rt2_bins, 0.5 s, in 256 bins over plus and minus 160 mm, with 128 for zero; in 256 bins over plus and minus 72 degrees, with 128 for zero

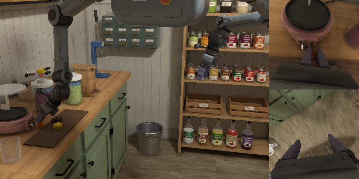R 466 -30 242, -2 29 -96, 100 0 -2, 94. L -43 646 51, -13 66 -74, 98 19 0, 22. Base. Camera -988 -455 657, 82 47 -31, 50 -87 -1

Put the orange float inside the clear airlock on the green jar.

0 128 128 128 128 128 128 0 175 128 184 126 128 117 205 128 128 128
